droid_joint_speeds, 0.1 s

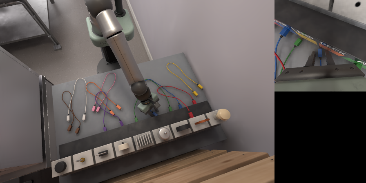R joints -1 48 11 85 14 19 -38, 730 150 24, 45 28 -85, 53 -85 0, 32. Torso joints 469. Camera 873 6 804, -35 10 -93, 29 96 0

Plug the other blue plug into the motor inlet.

[-0.01, 0.02, -0.01, -0.01, 0.00, -0.01, 0.01, 0.71, 0.000]
